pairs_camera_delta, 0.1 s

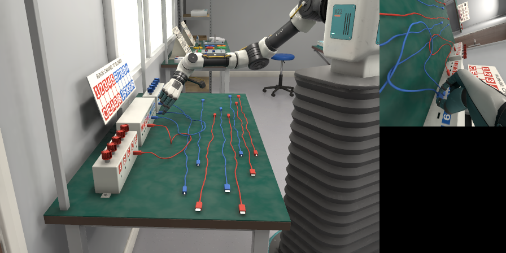R -110 -69 1467, -53 80 28, -4 30 -95, 3, tips 15 34 124, 18 59 126, 7 45 63, -10 43 56, -22 41 51. Base. Camera 507, -1 -94 -35

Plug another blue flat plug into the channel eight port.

position x=-9 y=+12 z=+3 rotation rx=+0.2 ry=-0.5 rz=-0.1 grip=-3 thumb thumb_x=+2 thumb_y=+11 thumb_z=-3 index index_x=+0 index_y=-12 index_z=-4 middle middle_x=+0 middle_y=+0 middle_z=+0 ring ring_x=+0 ring_y=+0 ring_z=+0 little little_x=+1 little_y=-1 little_z=+1 | base forward=+0 left=+0 turn_left=+0.0
